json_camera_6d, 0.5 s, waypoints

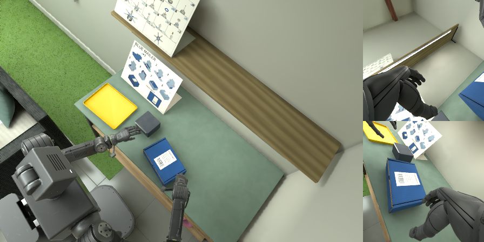R -29 338 1318, -21 50 84, 27 -79 55, 60, tips 13 3 104, 18 75 105, 3 76 105, -10 76 102, -23 78 91. L -258 81 1410, 68 -4 74, -61 53 59, 59, tips 13 -3 104, 18 -75 106, 4 -76 105, -10 -76 102, -23 -77 91. Base. Camera 1505, 12 -42 -90
{"right": {"position": [-0.029, 0.338, 1.318], "rotation": [-0.940, -0.340, -0.032, 0.269, -0.794, 0.546], "gripper": 0.060, "thumb": [0.013, 0.003, 0.104], "index": [0.018, 0.075, 0.105], "middle": [0.003, 0.076, 0.105], "ring": [-0.010, 0.076, 0.102], "little": [-0.023, 0.078, 0.091]}, "left": {"position": [-0.258, 0.081, 1.410], "rotation": [0.415, 0.846, -0.335, -0.608, 0.532, 0.590], "gripper": 0.059, "thumb": [0.013, -0.003, 0.104], "index": [0.018, -0.075, 0.106], "middle": [0.004, -0.076, 0.105], "ring": [-0.010, -0.076, 0.102], "little": [-0.023, -0.077, 0.091]}, "base": [0.000, 0.000, 0.000]}

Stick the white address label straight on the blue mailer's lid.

{"done": true}
